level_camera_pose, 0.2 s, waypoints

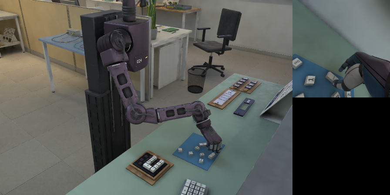R 298 703 834, 2 100 -3, 64 -4 -77, 14, tips 13 21 105, 13 57 106, 5 36 62, -9 34 55, -18 33 50. Base. Camera 1502, 0 47 88, 100 -1 0
R574676458502600497564496423014t500500500i500500500m500500500r500500500l500500500 B500500500

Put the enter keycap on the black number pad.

R575678459502600497563496423014r500500499l501500499
